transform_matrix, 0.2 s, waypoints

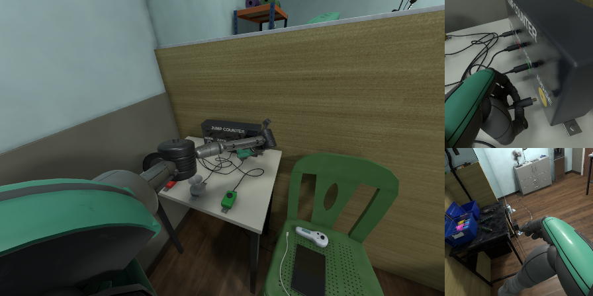R 382 -500 454, 78 -23 -59, -25 -97 4, 96, tips 15 -12 123, 21 106 124, 4 106 125, -13 107 122, -28 104 102. L 654 418 35, 44 15 -89, 33 -94 1, 1, tips 17 -36 106, 18 -58 108, 6 -45 63, -10 -42 56, -22 -41 51. Base. Head 42 27. Camera 132 61 499, 59 60 -54, 66 -74 -10
right matrix: 0.576 -0.253 0.778 0.382 -0.120 -0.967 -0.225 -0.500 0.809 0.036 -0.587 0.454; gripper: 0.096; thumb: 0.015 -0.012 0.123; index: 0.021 0.106 0.124; middle: 0.004 0.106 0.125; ring: -0.013 0.107 0.122; little: -0.028 0.104 0.102
left matrix: 0.835 0.329 0.441 0.654 0.294 -0.944 0.148 0.418 0.465 0.006 -0.885 0.035; gripper: 0.001; thumb: 0.017 -0.036 0.106; index: 0.018 -0.058 0.108; middle: 0.006 -0.045 0.063; ring: -0.010 -0.042 0.056; little: -0.022 -0.041 0.051
base: 0.000 0.000 0.000
head: 0.735 0.472

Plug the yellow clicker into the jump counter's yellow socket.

left matrix: 0.827 0.353 0.437 0.658 0.315 -0.935 0.159 0.419 0.465 0.006 -0.885 0.035; gripper: 0.000; thumb: 0.021 -0.058 0.091; index: 0.023 -0.036 0.091; middle: 0.006 -0.044 0.064; little: -0.021 -0.041 0.051
